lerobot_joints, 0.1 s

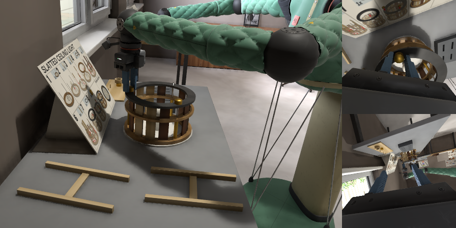R joints 53 81 -63 94 -29 66 90, 702 -524 973, 15 89 -42, -99 17 1, 66. L joints 79 45 -82 95 82 -90 -164, 832 246 920, 0 0 -100, -55 -83 0, 30. Torso joints 660. Camera 791 1214 1259, -10 -91 -41, -99 8 8
{"right_j1.pos": 53.2, "right_j2.pos": 81.3, "right_j3.pos": -63.3, "right_j4.pos": 93.9, "right_j5.pos": -29.4, "right_j6.pos": 66.5, "right_j7.pos": 90.3, "right_grip.pos": 60, "left_j1.pos": 78.8, "left_j2.pos": 45.4, "left_j3.pos": -82.2, "left_j4.pos": 95.2, "left_j5.pos": 81.9, "left_j6.pos": -90.4, "left_j7.pos": -164.4, "left_grip.pos": 28, "t1.pos": 659.8}

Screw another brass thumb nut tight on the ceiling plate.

{"right_j1.pos": 53.2, "right_j2.pos": 81.3, "right_j3.pos": -63.3, "right_j4.pos": 93.9, "right_j5.pos": -29.4, "right_j6.pos": 66.5, "right_j7.pos": 90.3, "right_grip.pos": 60, "left_j1.pos": 78.8, "left_j2.pos": 45.4, "left_j3.pos": -82.2, "left_j4.pos": 95.2, "left_j5.pos": 82.0, "left_j6.pos": -90.5, "left_j7.pos": -164.4, "left_grip.pos": 37, "t1.pos": 659.9}
